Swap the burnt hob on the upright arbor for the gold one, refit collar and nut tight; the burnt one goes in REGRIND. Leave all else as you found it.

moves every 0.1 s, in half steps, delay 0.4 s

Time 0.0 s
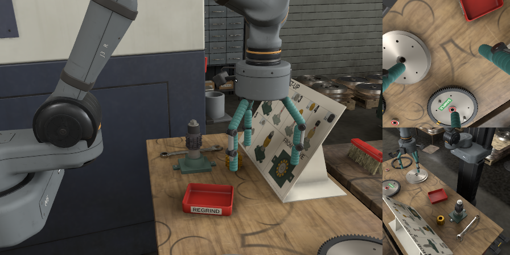C521 R532574412500600500484500599128e477482404

hold
B500504500
B500515500
B500529499
B500542499
B499552499
B499558500
B500560499
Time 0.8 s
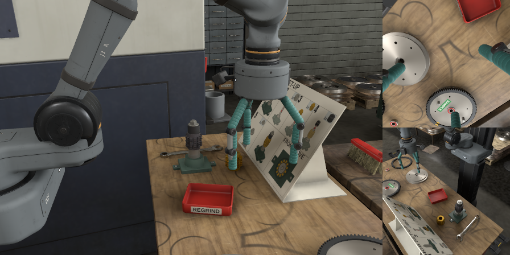C521 R531574417500600501484499599128e476482410

B500557499
B500551499
B500541500
B499528500
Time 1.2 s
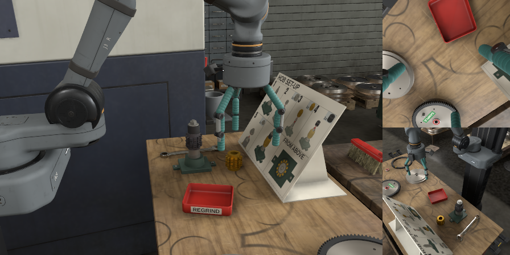C521 R527573442500600500484500599128e472482434

B499514500
hold
hold
hold
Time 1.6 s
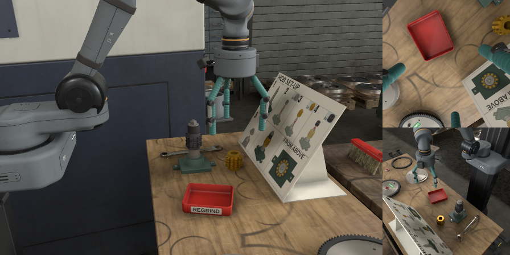C521 R524574461500600500484500599128e468482453

hold
hold
hold
hold
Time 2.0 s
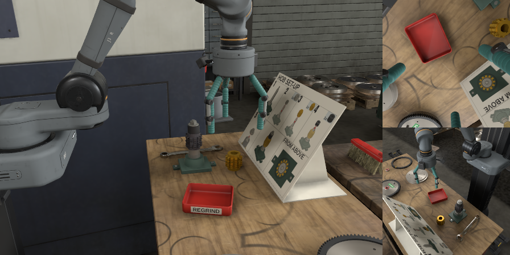C521 R524574461500600500484500599128e468482453

R489496520500542500460
R478492542500582500460
R468490560500598500460
R464490568500598500460
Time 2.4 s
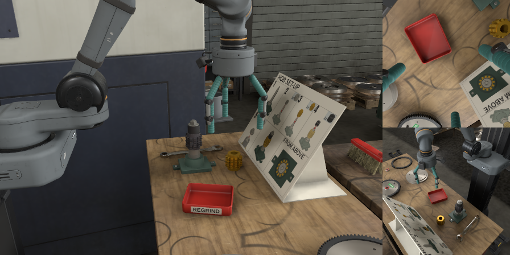C521 R524574461500600500484500599128e468482453

R464490570500598500460
R462492569500598500460
R462492569500598500463
R461494571500598502500
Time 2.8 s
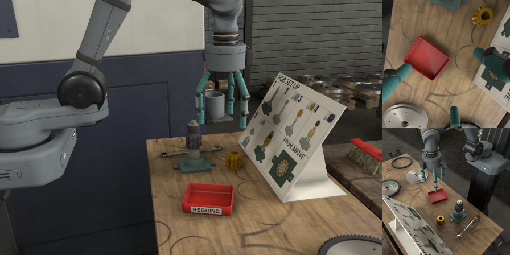C521 R518572473500600501550500587103e463480461

R464494570500596502500
R464496570500596500500
R464498570500598500500
R465498566500598500500
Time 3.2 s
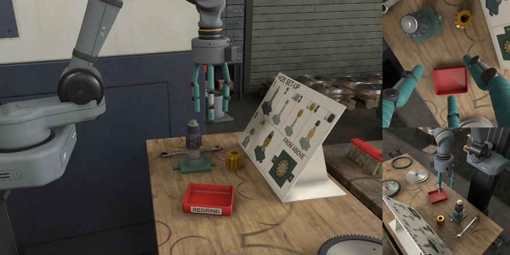C521 R509570488500600500596500529067e456479472

R471500555500598500500
R481500539500590500500
R489500520500556500500
hold
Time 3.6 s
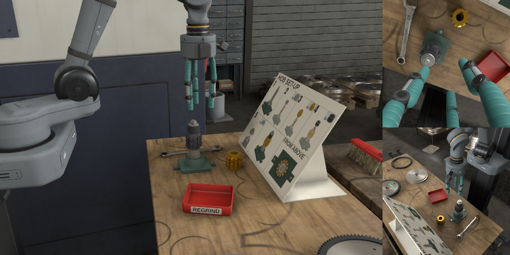C521 R501569503500600500590500457057e450479481

R500500500500502500500
hold
hold
R499520504500500500479
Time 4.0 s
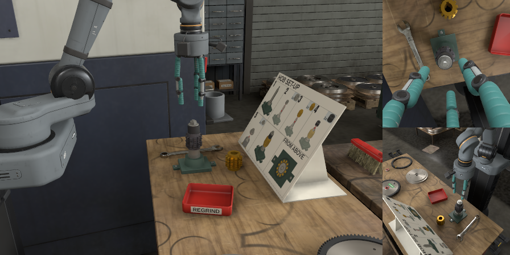C521 R498569509500600500563500423057e447480485

R499540506
R499556504
R500560502
R498552500
R498538500500498498500
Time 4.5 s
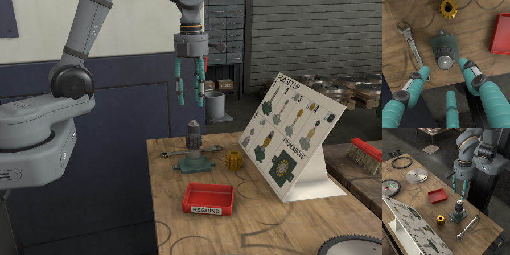C521 R498572509500600500563500422053e448481486

R500520500
hold
hold
R500498500500500500471
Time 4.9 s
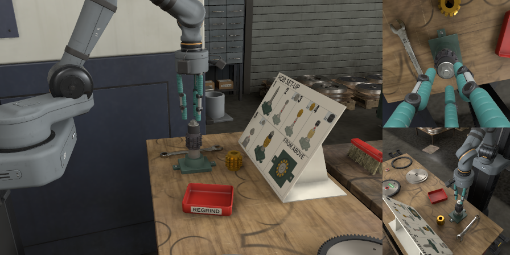C521 R498584510500600500563500423036e451483488

hold
hold
hold
hold
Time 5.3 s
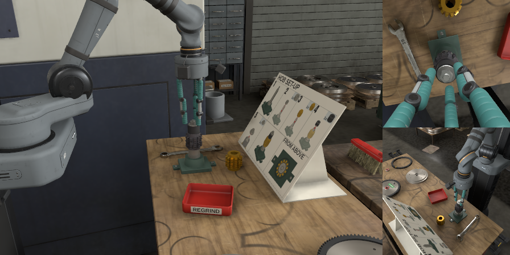C521 R498586510500600500564500423035e451483488

hold
hold
hold
hold
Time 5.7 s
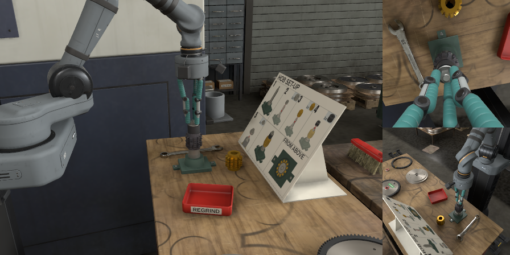C521 R499586510500600500564500423018e451483488

hold
R498500500500462500500
R500500500500422502500
R500500500500400502500
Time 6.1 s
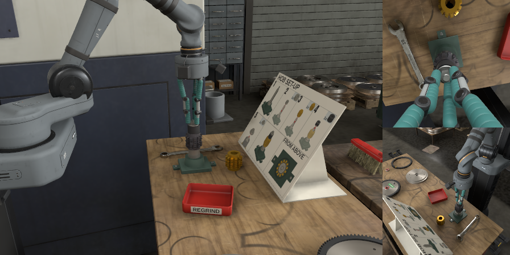C521 R499586510500600500564500423017e451483488

R500500500500390500500
R500500500500388500500
R500500500500388500500
R500500500500388500500
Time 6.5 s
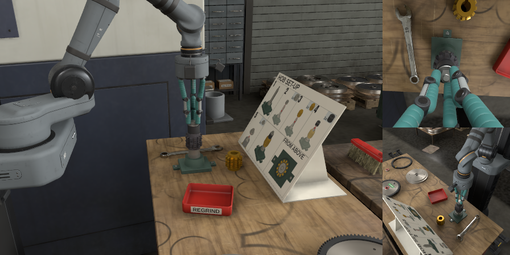C521 R499586510500600500592500461018e453483487

R500500500500388502500
R500500500500388502500
R500500500500388500500
R500500500502388500500
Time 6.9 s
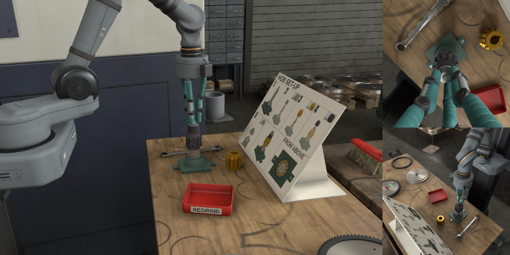C521 R499585510500600500590500544018e454482485

R500500500500388500500
R500500500500390500500
R500500500500388502500
R500500500500388502500
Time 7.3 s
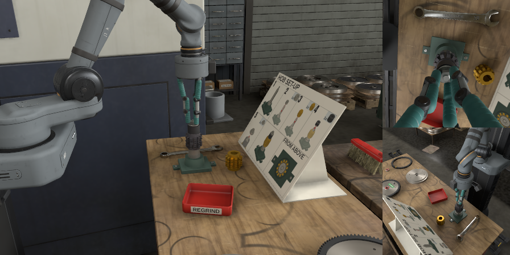C521 R499585510500600500525500597017e456481483

R500500500500388500500
R500500502500388500500
R500500502500388500500
R500500502500388500500
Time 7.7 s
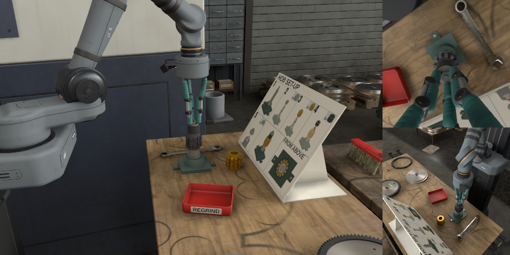C521 R499585509500600500444500583017e457482480

R500500500500388500500
R500500500500388500500
R500500502500390500500
R500500502500390500500
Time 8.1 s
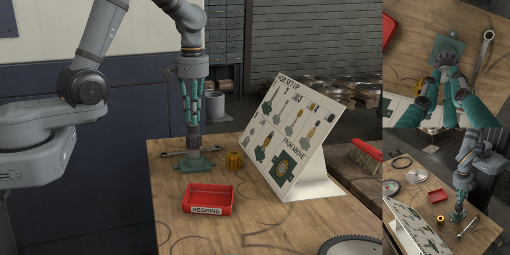C521 R498585509500600500401500513017e459482478

R500500502500388500500
R500500502500388500500
R500500502500396500500
R500500502500436500500
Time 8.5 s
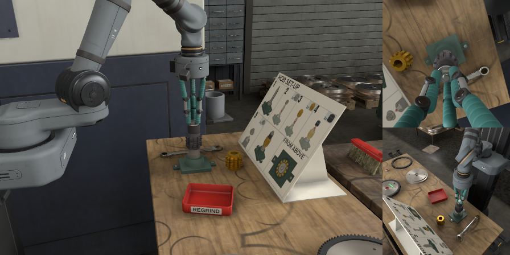C521 R498585509500600500425500434017e460482476

R500500502500478500500
hold
hold
R500500502500500500511
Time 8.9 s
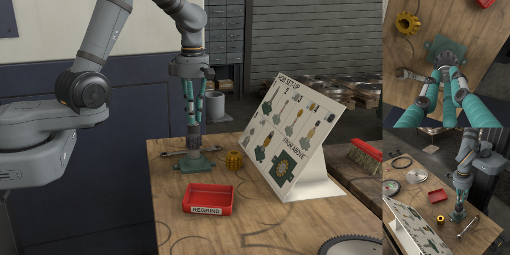C521 R498585509500600500485500401017e461483474

hold
hold
hold
hold
hold
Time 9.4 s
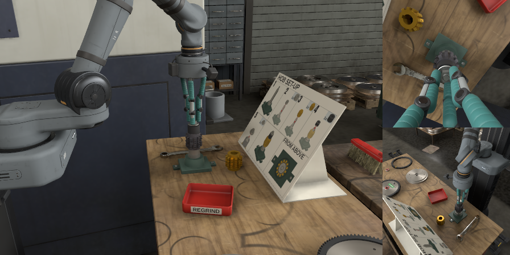C521 R498585510500600500487500401020e461483474

R500500498500526500500
R500500498500570500500
R500500500500598500500
R500500502500608500500
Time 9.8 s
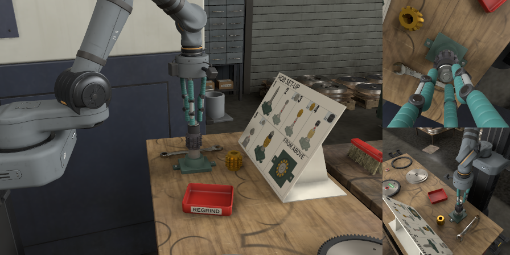C521 R498585510500600500487500401029e461483474

R500500502500610500500
R500500500500608500500
R500500498500608500500e491496514
R500500500500610500500
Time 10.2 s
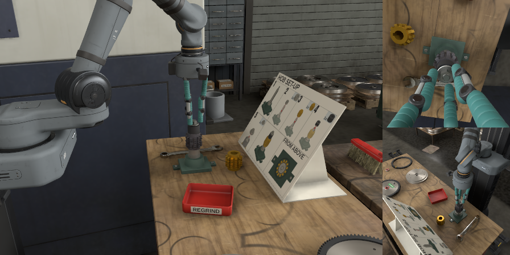C521 R498585510500600500437500422029e460483475

R498500502500608500500
R500500500498610500500
R500500498498610500500
R500500500500608500500
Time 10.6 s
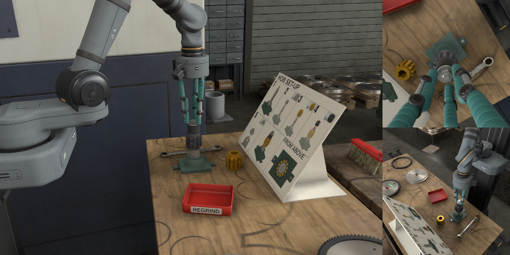C521 R499585509500600501400500494029e459482478

R500500500500608500500
R500500500500608500500
R500500500500608500500
R500500500500610500500
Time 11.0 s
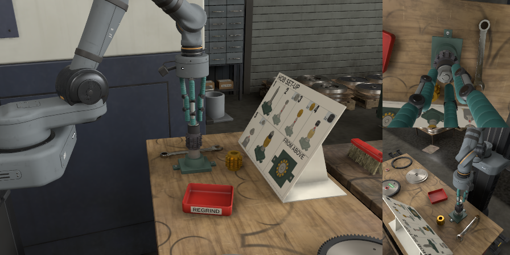C521 R498585510500600500429500570029e457482480

R500500500500610498500
R500500500498608498500
R500500500498608500500
R500500500500610500500
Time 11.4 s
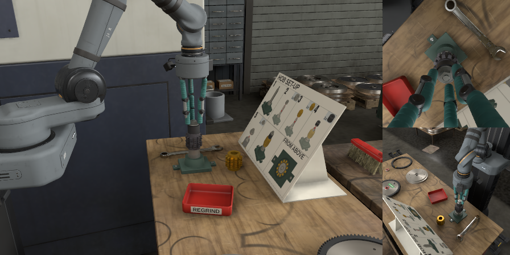C521 R498585510499600500504500600029e456482482

R500500500500610500500
R500500500500610500500
R500500500500608500500
R500500500500608500500
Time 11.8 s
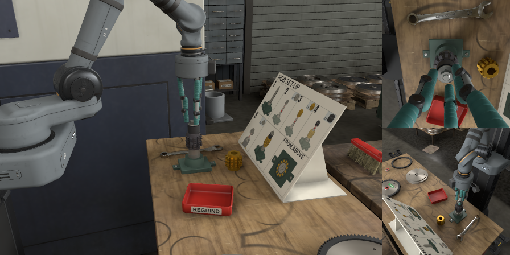C521 R499585510500600500576500565029e454482484

R500500500498608500500
R500500500498610500500
R500500502500584500500
R500500500500540500500
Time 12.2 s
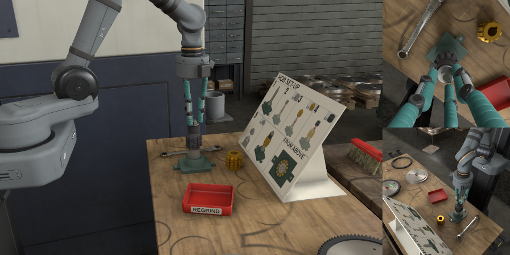C521 R499585510499600501599501487029e453482486

hold
hold
R500500500500500500479
hold
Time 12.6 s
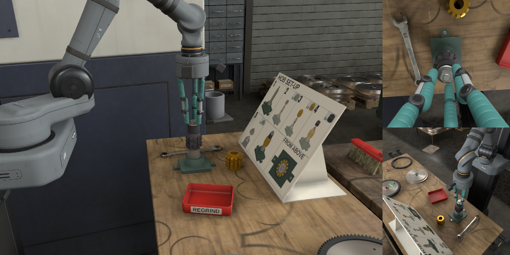C521 R498585510499600500568501427029e452483488

hold
hold
hold
hold
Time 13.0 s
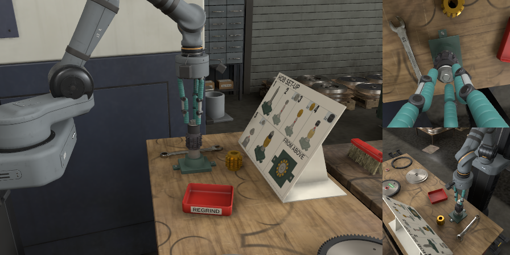C521 R499585510499600500567501426025e452483488

hold
hold
R500500500500474498500
R500500500500430498500
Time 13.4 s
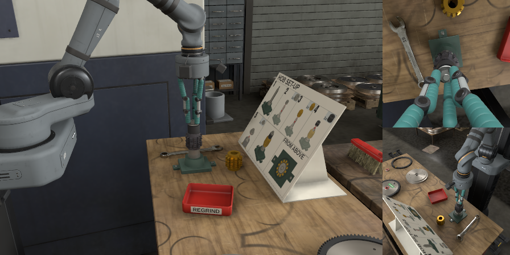C521 R499585510499600500567501426018e452483488

R500500500498400500500
R500500500498392500500
R500500500500392500500
R500500500500392500500
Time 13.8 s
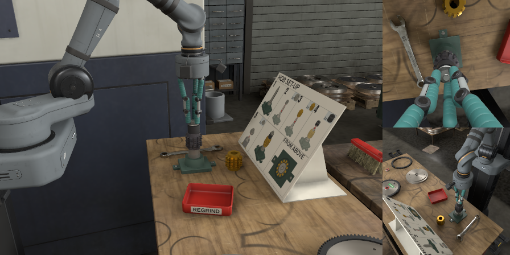C521 R499585510500600500577500437017e452483487

R500500500500390500500
R500500500500390500500
R500500500500392502500
R500500500500392502500
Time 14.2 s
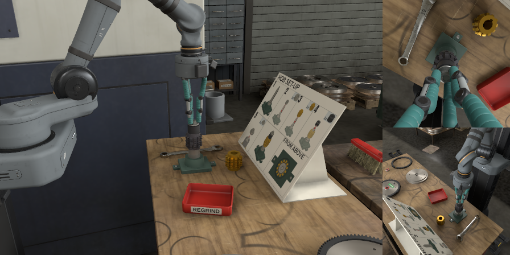C521 R499585510500600500599500513017e453482485

R500500500500390500500
R500500500500390500500
R500500500500390500500
R500500500500390500500
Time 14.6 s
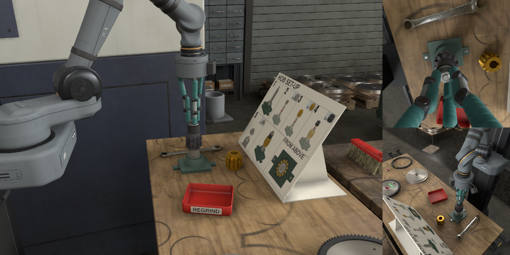C521 R499585510500600500557500582017e455482483

R500500500500390500500
R500500500500392500500
R500500502500390500500
R500500502500390500500
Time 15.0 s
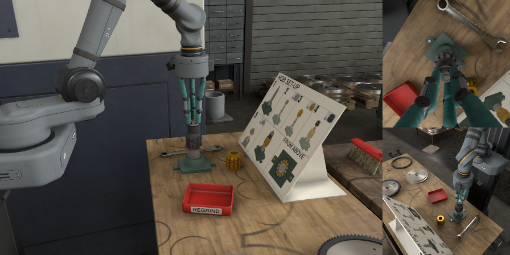C521 R499585509500600500477500597017e457481480

R500500502500392500500
R500500500498392500500
R500500500498390500500
R500500502500390500500
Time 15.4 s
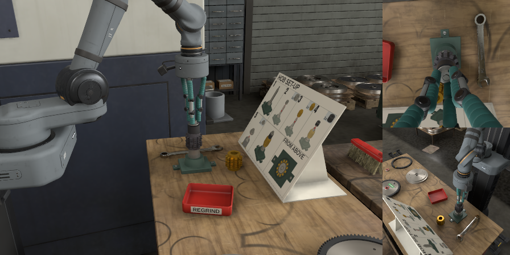C521 R498585509500600500413500548017e458482478

R500500502500392500500
R500500502500392500500
R500500502500390500500
R500500502500390500500
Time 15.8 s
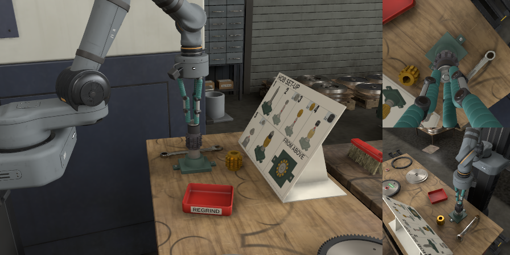C521 R498585509500600500405500468017e460482476

R500500502500416500500
R500500502500460500500
hold
hold
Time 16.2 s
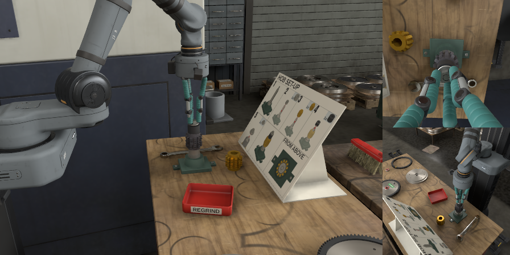C521 R498585509500600500460500408017e461483474

R500500502500500500512
hold
hold
hold
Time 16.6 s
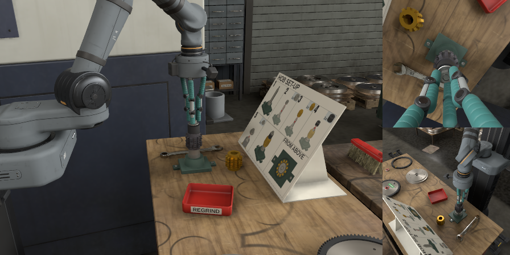C521 R498585509500600500487500401017e461483474

R500500498500508500500
R500500498500550500500
R500500500500592500500
R500500500500612500500
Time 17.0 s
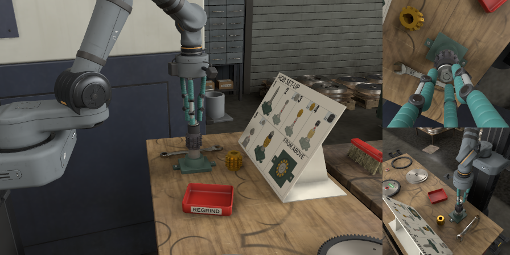C521 R498585510500600500487500401029e461483474

R500500500500614500500
R500500500500614500500e491496514
R500500500500616500500
R500500500500614500500
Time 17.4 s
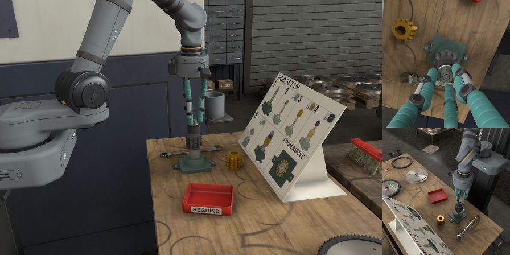C521 R498585510500600500443500418029e460483475

R500500500500614500500
R500500500500614500500
R500500500500614500500
R500500500500614500500
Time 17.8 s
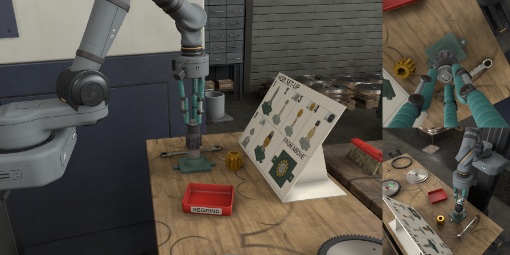C521 R498585510500600500400500491029e459482477

R500500500500614500500
R500500500500614500500
R500500500500614500500
R500500500500614500500
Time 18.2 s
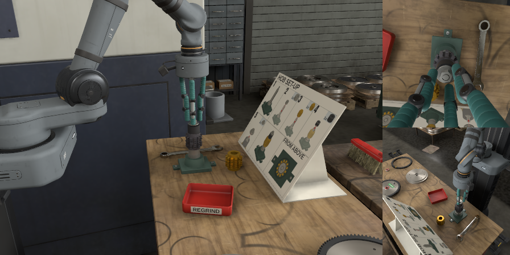C521 R498585510500600500429500570029e457482480

R500500500500614500500
R500500500500614500500
R500500500498614500500
R500500500498614500500
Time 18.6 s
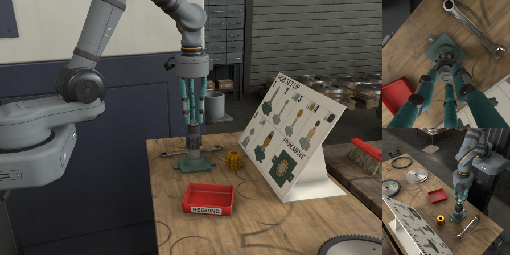C521 R499585510500600500508500600029e456482482

R500500500500614500500
R500500500500616500500
R500500500500614500500
R500500500498614500500
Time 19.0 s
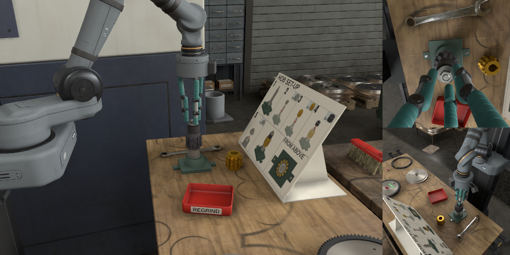C521 R499585510500600500581500558029e454482484

R500500500498606500478
R500500500500566498500
R500500500500522498500
hold
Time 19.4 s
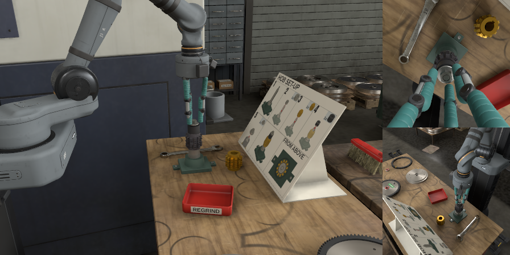C521 R499585510499600501597501475029e453483486

hold
hold
hold
hold
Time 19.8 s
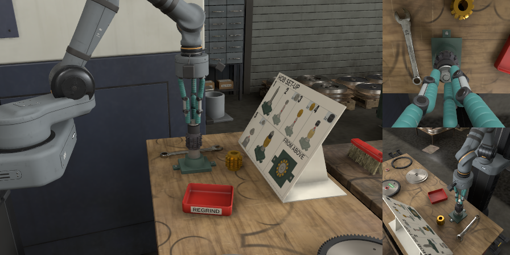C521 R499585510500600501579500439018e452483487

R500500500500492500500
R500500500500452500500
R500498500498408500500
R500498500498390500500
